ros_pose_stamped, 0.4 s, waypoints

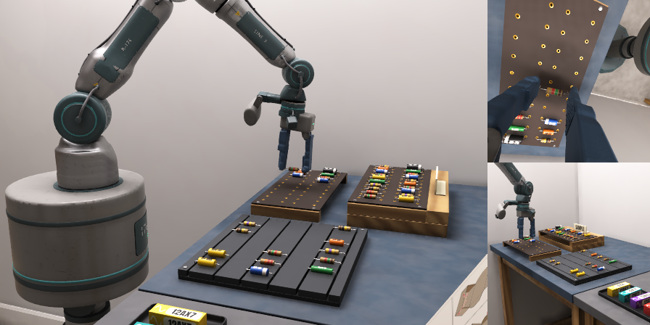R 545 55 70, -12 4 -99, -91 39 12, 49. Camera 392 -1283 394, 3 97 -23, 100 -3 -1
pose: {position: {x: 0.5448, y: 0.0555, z: 0.0697}, orientation: {x: 0.551, y: -0.832, z: -0.049, w: 0.037}}
gripper: {position: 0.0493}

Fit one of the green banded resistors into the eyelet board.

pose: {position: {x: 0.5576, y: 0.1234, z: 0.0461}, orientation: {x: 0.551, y: -0.832, z: -0.052, w: 0.033}}
gripper: {position: 0.0433}
